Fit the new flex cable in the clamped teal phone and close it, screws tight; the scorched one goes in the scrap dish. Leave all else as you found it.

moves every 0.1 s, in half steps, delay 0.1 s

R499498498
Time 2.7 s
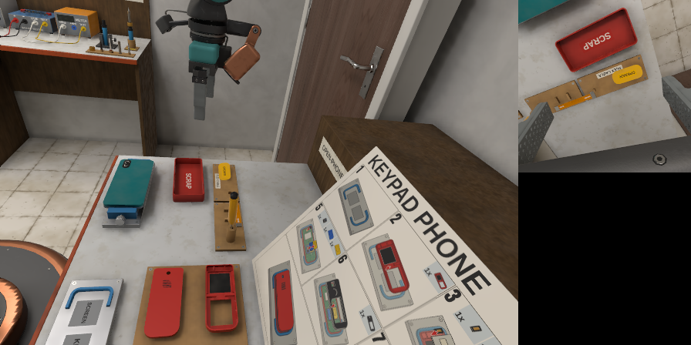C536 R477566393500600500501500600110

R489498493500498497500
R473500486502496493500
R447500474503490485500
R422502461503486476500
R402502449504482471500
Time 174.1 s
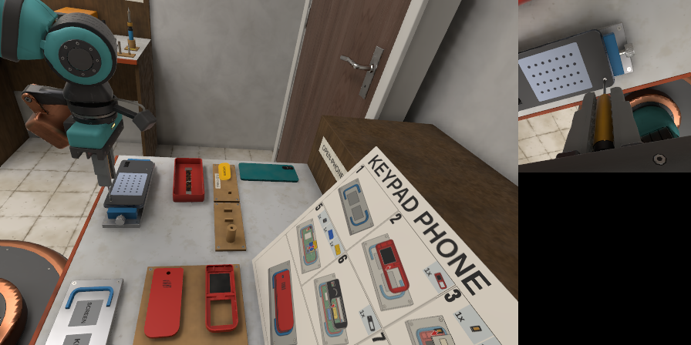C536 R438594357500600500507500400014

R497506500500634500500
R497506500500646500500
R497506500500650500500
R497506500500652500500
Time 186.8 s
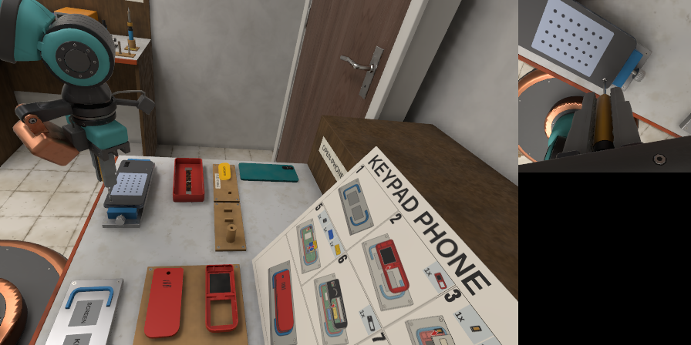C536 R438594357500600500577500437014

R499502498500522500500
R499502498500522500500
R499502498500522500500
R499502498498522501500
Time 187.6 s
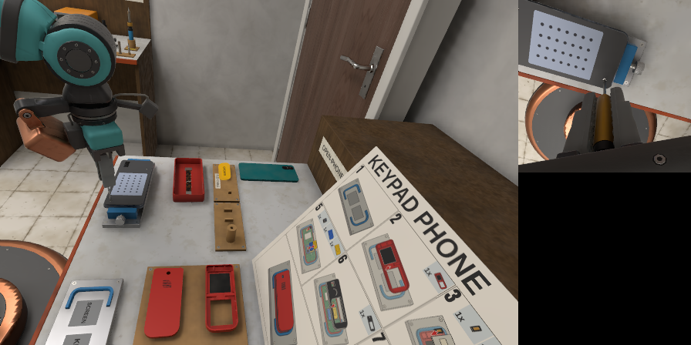C536 R438594357500600500562500422014

hold
hold
hold
hold
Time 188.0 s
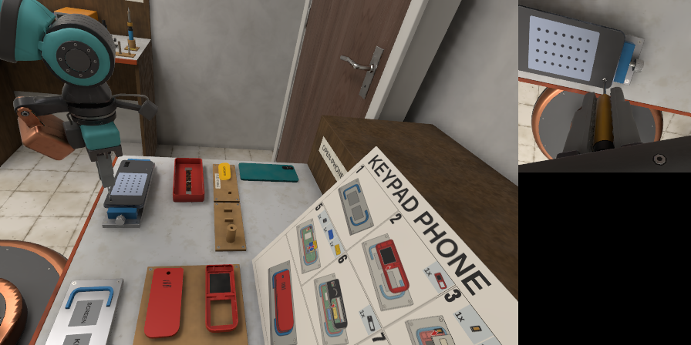C536 R438594357500600500557500418014

hold
R499486498
R502470499
R519456494500490500500
R540452492500474500500
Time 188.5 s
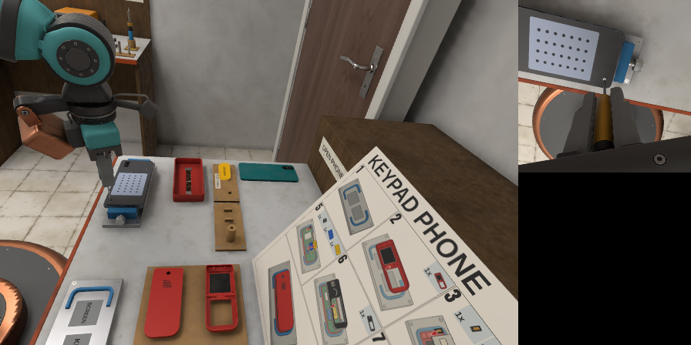C536 R438593357500600500557500418014

R578462486500452500500
R609472481500434500500
R632482477500422500500
R644486475499416498500
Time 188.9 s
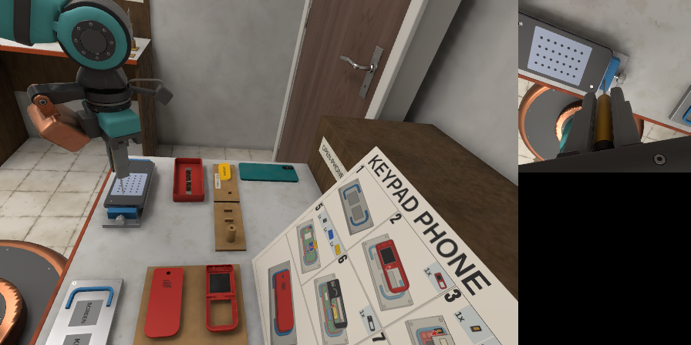C536 R448587355500600500572500431014

R648490474499414498500
R648490474499414498500
R648492474499414498500
R645494474500414497500
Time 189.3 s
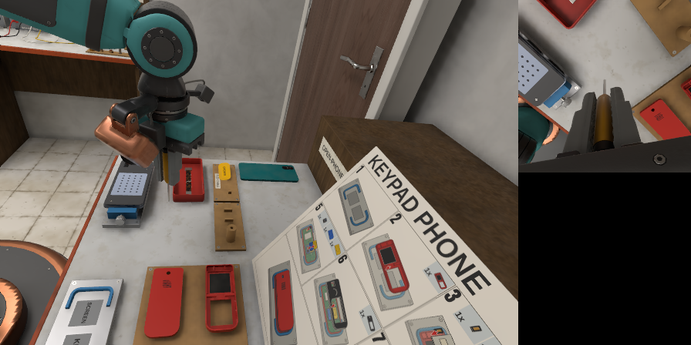C536 R471585352500600500595500470014

R634504475500420497500
R617516477500430497500
R582530485499450498500
R548538491
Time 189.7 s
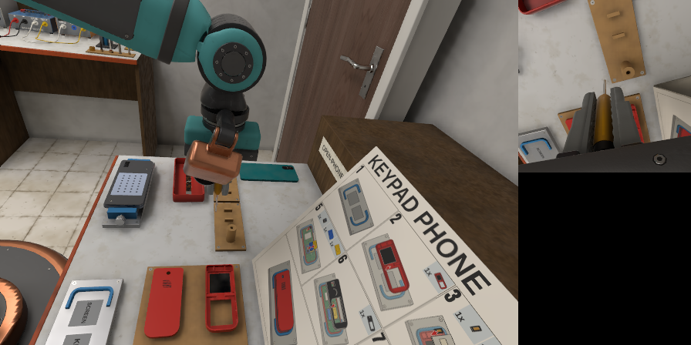C536 R493585348500600500599500514014

R519530497
R504518499502496499500
R500504500502498499500
hold
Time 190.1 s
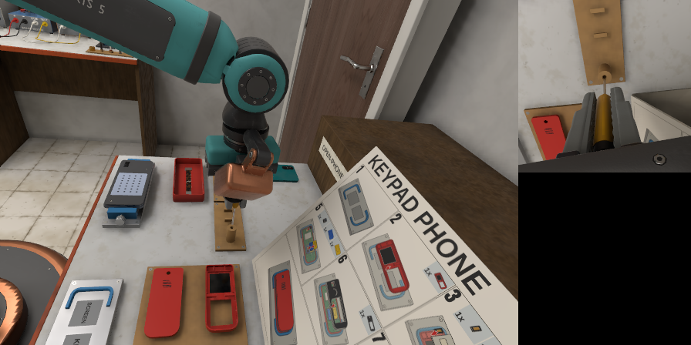C536 R499591347500600500597500526014

R499498498
hold
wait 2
R497512500
R497526500
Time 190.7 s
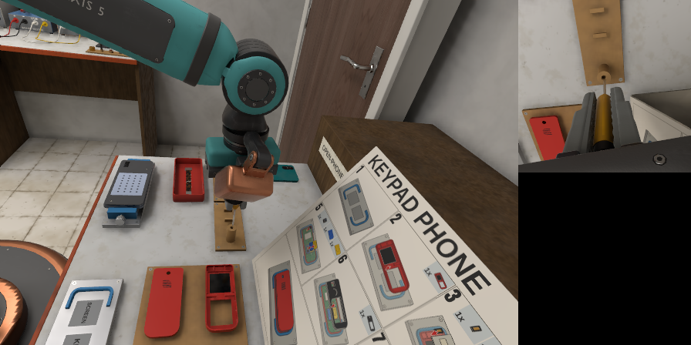C536 R499591347500600500596499527014

R497542500
R497550500
R497544500
R497534500
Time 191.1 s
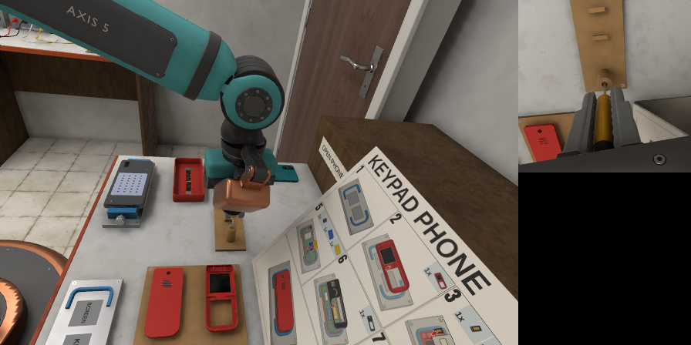C536 R499597347500600500596500527014

hold
R497508500
hold
hold
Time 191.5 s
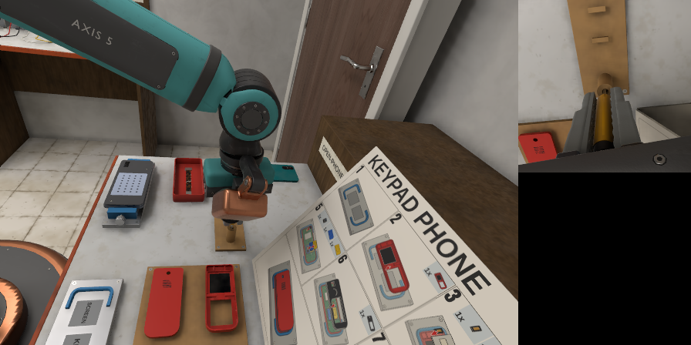C536 R499601347500600500596500527014

R500498500500498500540
R500498500500498500540
R500498500500500500540
R497498500500500500540
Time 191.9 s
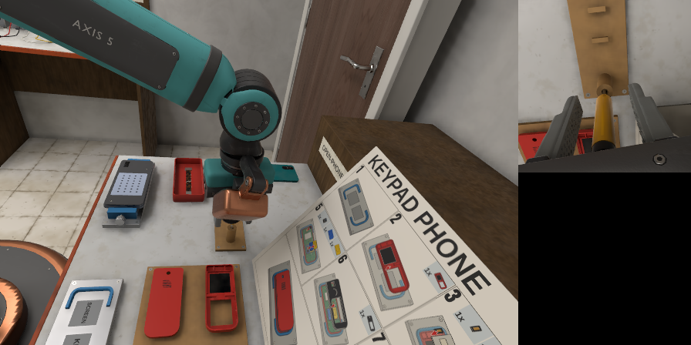C536 R499601347500600500596500527054

R497498500500500500528
hold
R499494498
R499478498
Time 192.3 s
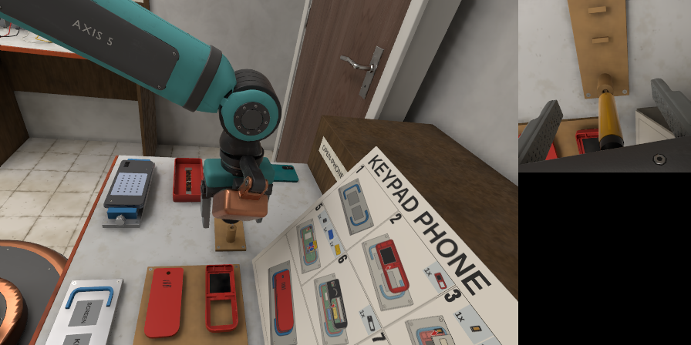C536 R499601347500600500596500527090

R498458501
R496448514500492494500
R495450531501480489500
R491468563500458479500
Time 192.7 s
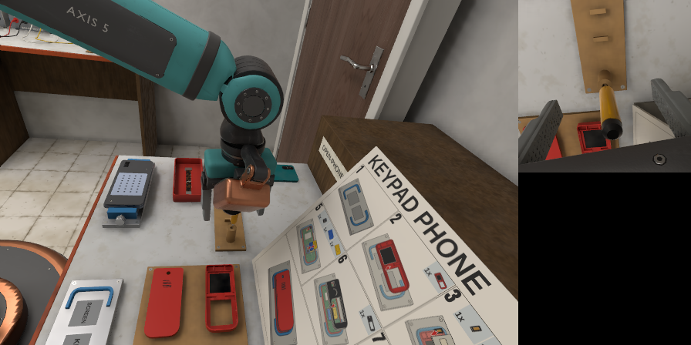C536 R499596348501600500596499529090

R489486596500438469500
R493504624495420460500
R503514639490410451500
R516518646484406448500
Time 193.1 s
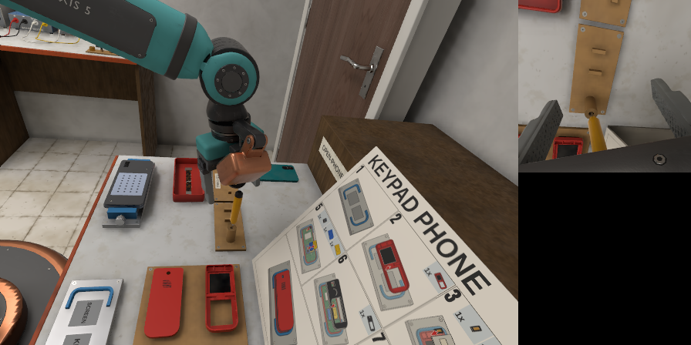C536 R498594362517598502580485558090

R529520649477404446500
R539518648471406444500
R545518648465408443500
R547516641462416446500
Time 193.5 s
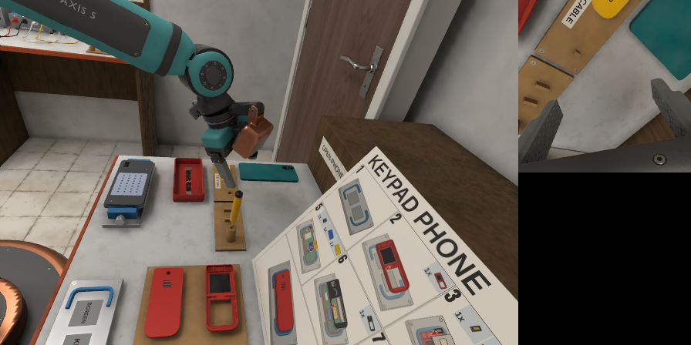C536 R502597385543590505535478591090

R543514631462424449500
R536510604468440459500
R525506576474458470500
R513502544484476482500
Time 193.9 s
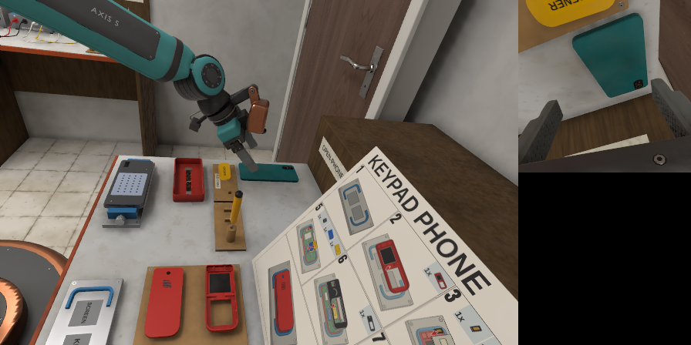C536 R509599405562578509492494600090

R507500520494488490500
hold
R500498500
hold
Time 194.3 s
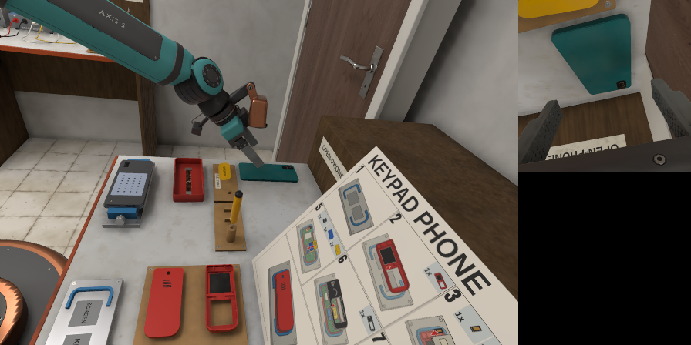C536 R510600409566575510485500599090

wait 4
R499496496
hold
hold
hold
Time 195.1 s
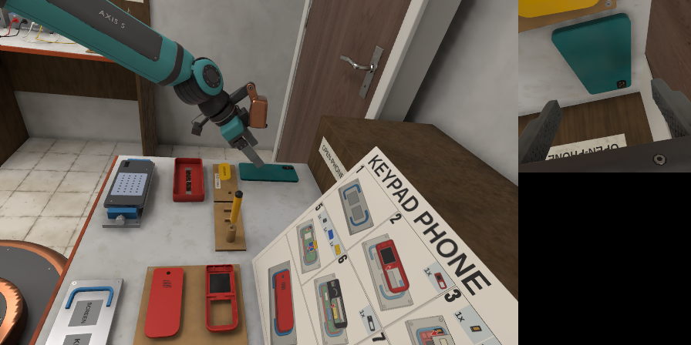C536 R511600409566574511485500599090

hold
R508510501
R521524503
R536542506500502500500
R545550506
R545550506
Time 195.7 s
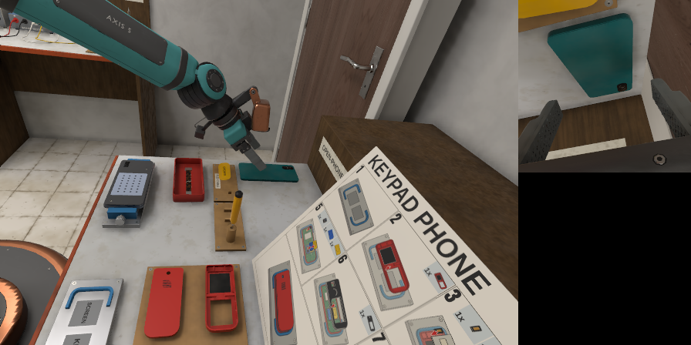C536 R513603409566575510485500599090

R541542505
R531532503
R521522500
R511514501
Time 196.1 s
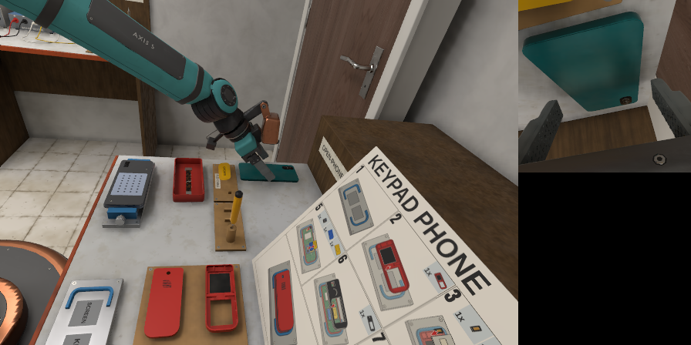C536 R520611410566575510486500599090

hold
hold
hold
R499496498500500500460
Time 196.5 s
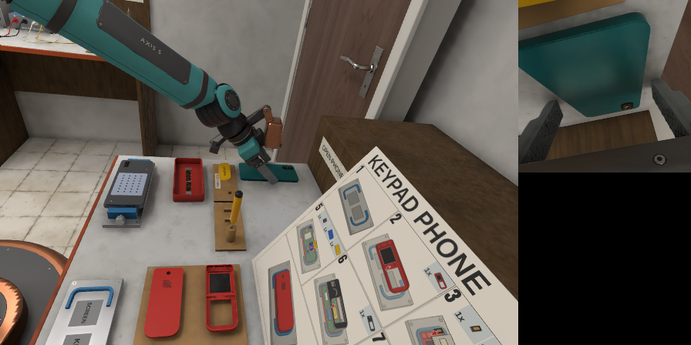C536 R522613410566575510485500599090

R499496498500500500460
R499496498500500500460
R499498498500500500490
R499496498500500500490
R497482497500500500490
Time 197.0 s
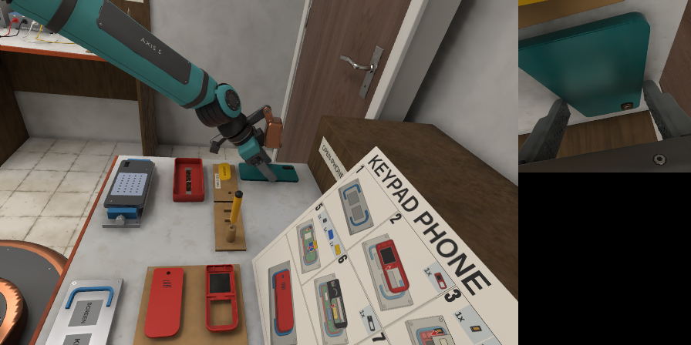C536 R522613410566575510485500599074

R492466496498498501500
R472454489497486505500
R448454479492474509500
R426462468489462515500
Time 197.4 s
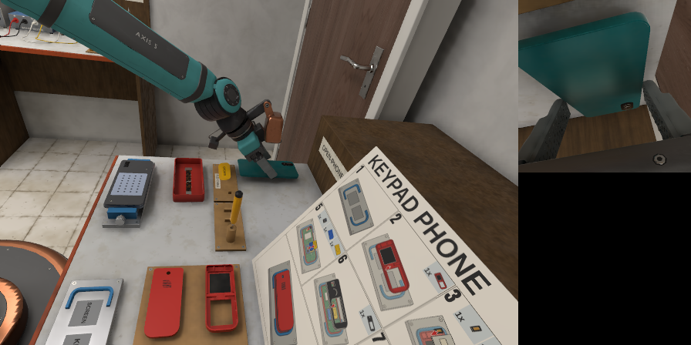C536 R520608410564576511482501598074

R411474460489454518500
R404482458488448520500
R398484458491442518500
R393484457493440516500
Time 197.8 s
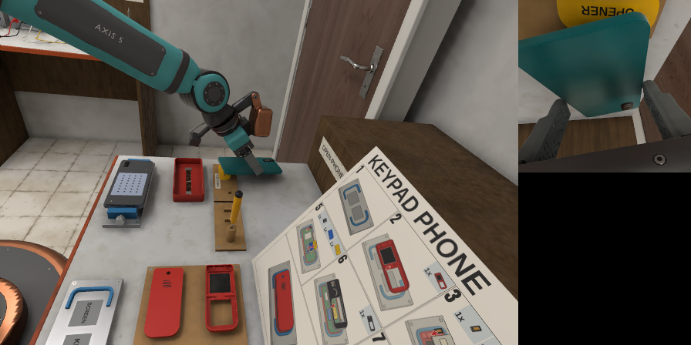C536 R507605404553582520459504591074

R386484455496434517500
R378484452497430515500
R369482448500424513500
R364480445505420509500
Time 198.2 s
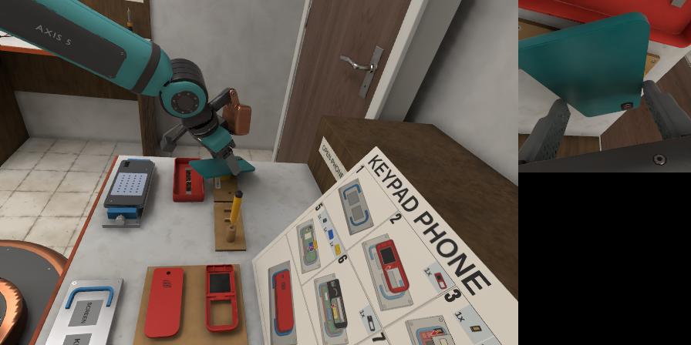C536 R489603396537587534430502571074

R360478443511418507500
R357476443514416504500
R356476441520418502500
R356476441523418499500
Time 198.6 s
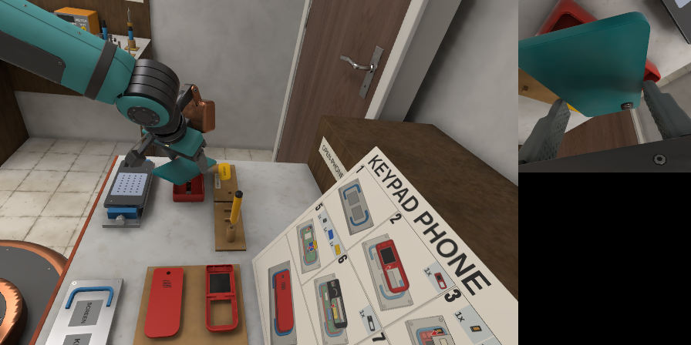C536 R468599388516585550406497535074

R366484444526424496500
R378496449526434494500
R405514460522448495500
R438530474513466497500
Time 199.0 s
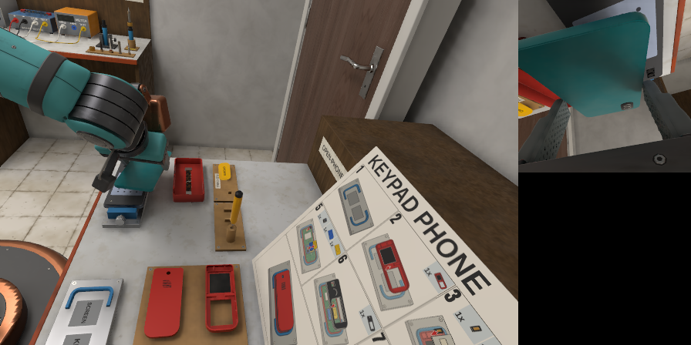C536 R447597379496577563400498495074

R466534484
hold
R492512496500498500500
R496502498
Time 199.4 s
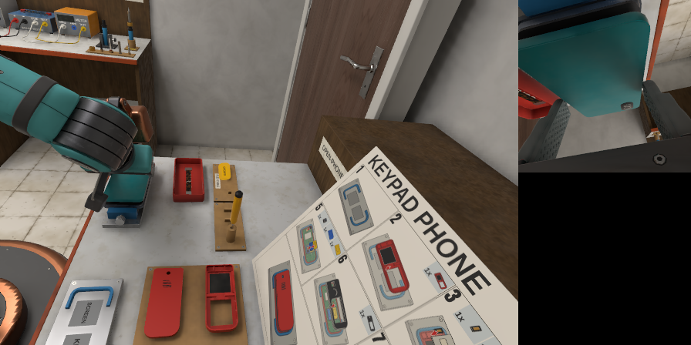C536 R441602377489575565401499484074

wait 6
R498498501
hold
hold
R500508503
R500516503
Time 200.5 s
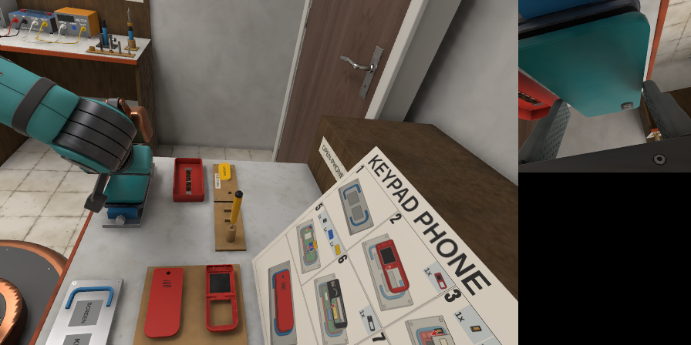C536 R441602377489575565401499484074

R500522503
R498520501
R498520501
R498520501
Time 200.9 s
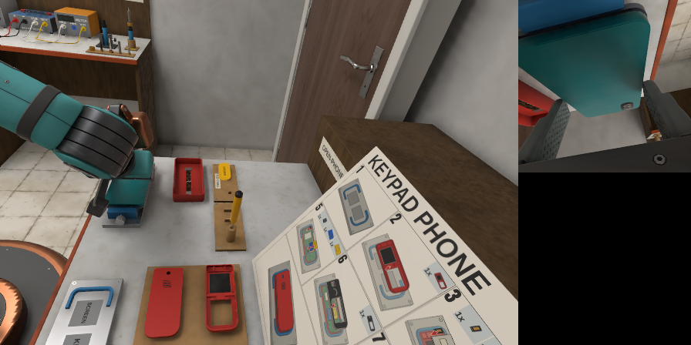C536 R441605377489575566401500484074

hold
hold
R497508503
R497500503
R497498503
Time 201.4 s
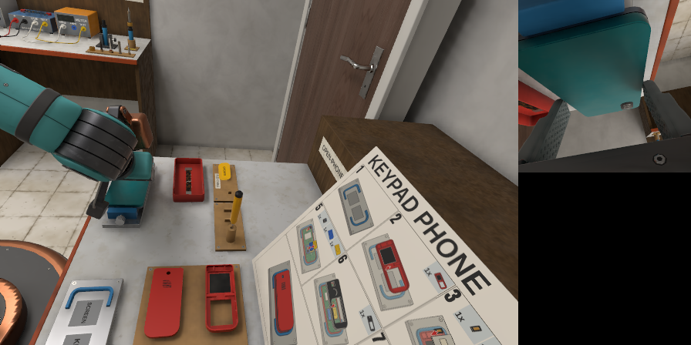C536 R441605377489574566401500484074

hold
hold
hold
R497498500
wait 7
R497498500500500500521
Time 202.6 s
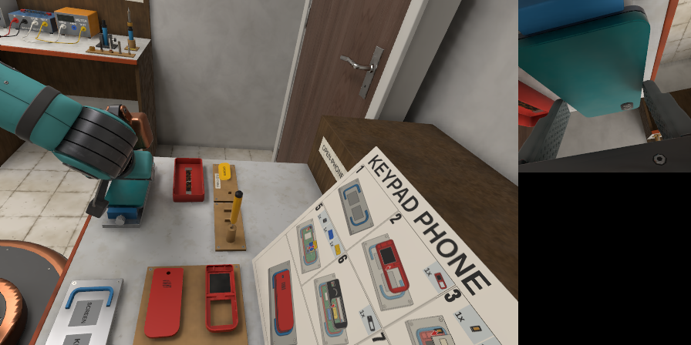C536 R441605377489575566401500484074

hold
hold
R500498500
R500496497
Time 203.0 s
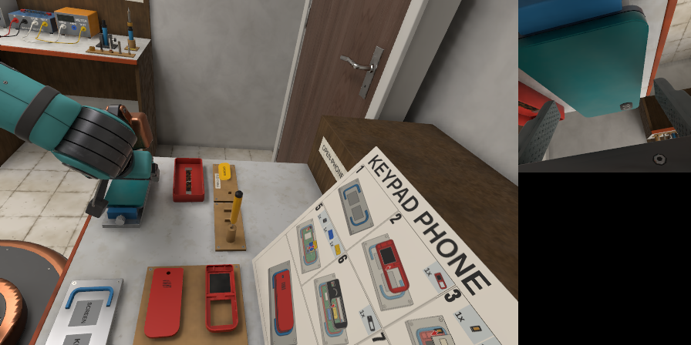C536 R441605377489575566401500485095

R501484489
R502470480
R501450473
R497434466499500498500
